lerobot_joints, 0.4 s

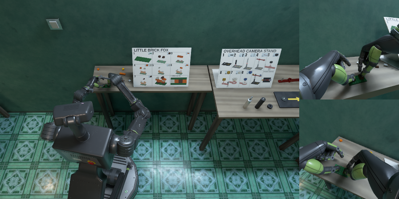R joints 62 8 -48 88 41 -80 49, 561 66 811, -6 36 -93, 97 22 3, 0, tips 15 38 124, 16 59 125, 6 43 74, -10 40 66, -22 39 59. L joints 19 11 -11 119 15 -57 43, 562 110 817, 54 -56 -63, -84 -28 -47, 17, tips 15 -24 124, 15 -69 126, 6 -43 74, -10 -40 66, -21 -39 59. Torso joints 222. Base. Camera -354 -431 2108, 54 10 -84, 19 -98 0
{"right_j1.pos": 61.7, "right_j2.pos": 8.3, "right_j3.pos": -47.7, "right_j4.pos": 87.7, "right_j5.pos": 40.8, "right_j6.pos": -80.2, "right_j7.pos": 49.5, "right_grip.pos": 0, "right_thumb_x.pos": 14.9, "right_thumb_y.pos": 38.4, "right_thumb_z.pos": 124.4, "right_index_x.pos": 15.7, "right_index_y.pos": 58.8, "right_index_z.pos": 125.2, "right_middle_x.pos": 6.2, "right_middle_y.pos": 43.2, "right_middle_z.pos": 74.4, "right_ring_x.pos": -10.0, "right_ring_y.pos": 40.3, "right_ring_z.pos": 66.0, "right_little_x.pos": -21.6, "right_little_y.pos": 39.0, "right_little_z.pos": 59.3, "left_j1.pos": 18.7, "left_j2.pos": 10.8, "left_j3.pos": -10.9, "left_j4.pos": 118.9, "left_j5.pos": 14.7, "left_j6.pos": -56.6, "left_j7.pos": 42.7, "left_grip.pos": 18, "left_thumb_x.pos": 14.8, "left_thumb_y.pos": -23.9, "left_thumb_z.pos": 124.2, "left_index_x.pos": 15.5, "left_index_y.pos": -68.7, "left_index_z.pos": 125.5, "left_middle_x.pos": 6.2, "left_middle_y.pos": -43.4, "left_middle_z.pos": 73.9, "left_ring_x.pos": -10.1, "left_ring_y.pos": -40.0, "left_ring_z.pos": 66.0, "left_little_x.pos": -21.1, "left_little_y.pos": -39.4, "left_little_z.pos": 59.1, "t1.pos": 222.2, "forward.pos": 0.0, "left.pos": 0.0, "turn_left.pos": 0.0}

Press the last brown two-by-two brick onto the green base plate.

{"right_j1.pos": 61.3, "right_j2.pos": 8.6, "right_j3.pos": -47.8, "right_j4.pos": 87.9, "right_j5.pos": 40.7, "right_j6.pos": -80.0, "right_j7.pos": 49.4, "right_grip.pos": 0, "right_thumb_x.pos": 14.9, "right_thumb_y.pos": 43.5, "right_thumb_z.pos": 124.4, "right_index_x.pos": 15.9, "right_index_y.pos": 53.5, "right_index_z.pos": 125.2, "right_middle_x.pos": 6.2, "right_middle_y.pos": 43.3, "right_middle_z.pos": 74.5, "right_ring_x.pos": -10.0, "right_ring_y.pos": 40.4, "right_ring_z.pos": 66.1, "right_little_x.pos": -21.4, "right_little_y.pos": 39.0, "right_little_z.pos": 59.3, "left_j1.pos": 18.5, "left_j2.pos": 10.8, "left_j3.pos": -11.0, "left_j4.pos": 118.7, "left_j5.pos": 14.6, "left_j6.pos": -56.3, "left_j7.pos": 42.6, "left_grip.pos": 21, "left_thumb_x.pos": 11.7, "left_thumb_y.pos": -20.9, "left_thumb_z.pos": 125.2, "left_index_x.pos": 15.3, "left_index_y.pos": -69.3, "left_index_z.pos": 126.4, "left_middle_x.pos": 6.2, "left_middle_y.pos": -43.5, "left_middle_z.pos": 74.1, "left_ring_x.pos": -10.2, "left_ring_y.pos": -40.8, "left_ring_z.pos": 66.1, "left_little_x.pos": -21.4, "left_little_y.pos": -39.7, "left_little_z.pos": 58.6, "t1.pos": 222.1, "forward.pos": 0.1, "left.pos": -0.1, "turn_left.pos": 0.0}
